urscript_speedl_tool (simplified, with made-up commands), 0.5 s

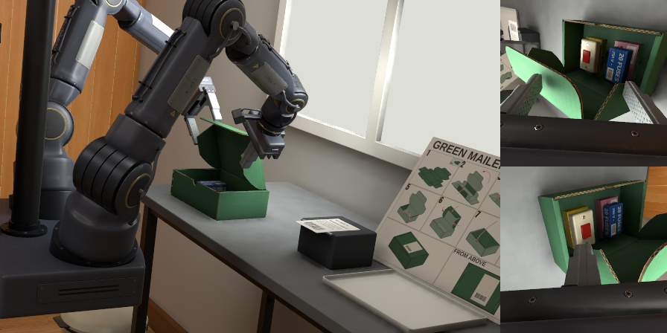R 41 384 1820, -30 82 49, -44 -57 69, 0. L -63 346 1979, 40 72 -57, -39 70 60, 100. Base. Camera 524, 3 21 98, 99 -13 0

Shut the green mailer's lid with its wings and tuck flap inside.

right: speedl(in_tool([0.000, 0.005, 0.006, 0.00, 0.01, -0.01]), a=5)
right: rq_move(254)
left: speedl(in_tool([0.001, -0.006, 0.009, -0.06, -0.01, 0.00]), a=5)
left: rq_move(23)
set_base([0.000, 0.000, 0.000])
